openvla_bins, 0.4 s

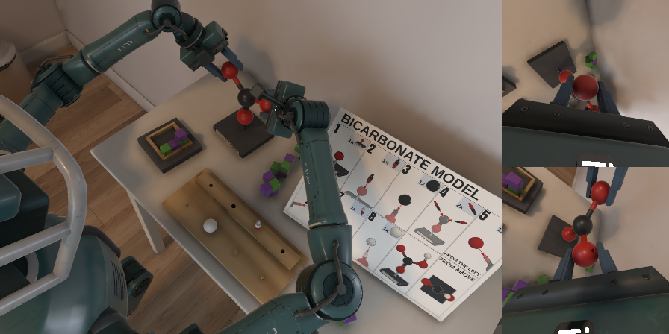R 41 -147 867, -32 -27 91, 27 -94 -19, 40. L -50 -239 919, 61 41 68, 78 -44 -44, 42. Base. Camera 839, 7 -53 -85

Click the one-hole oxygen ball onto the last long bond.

124 126 133 126 129 127 71 131 133 129 130 127 128 74 128 128 128
